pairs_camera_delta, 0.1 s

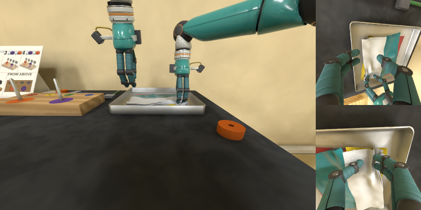R 91 -26 431, 0 97 26, 0 26 -97, 23, tips 0 -20 146, 12 19 146, -12 20 147. L -87 -88 351, 0 79 62, 2 -62 79, 39, tips 0 29 146, 12 -28 147, -12 -27 147. Base. Head 0 20. Camera 156, 0 -94 -34

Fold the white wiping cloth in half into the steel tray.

R: position x=+0 y=+2 z=+1 grip=+1 thumb thumb_x=+0 thumb_y=+0 thumb_z=+0 index index_x=+0 index_y=+1 index_z=+0 middle middle_x=+0 middle_y=+0 middle_z=+0 | L: position x=+0 y=+0 z=+0 thumb thumb_x=+0 thumb_y=+0 thumb_z=+0 index index_x=+0 index_y=+0 index_z=+0 middle middle_x=+0 middle_y=+0 middle_z=+0 | base forward=+0 left=+0 turn_left=+0.0
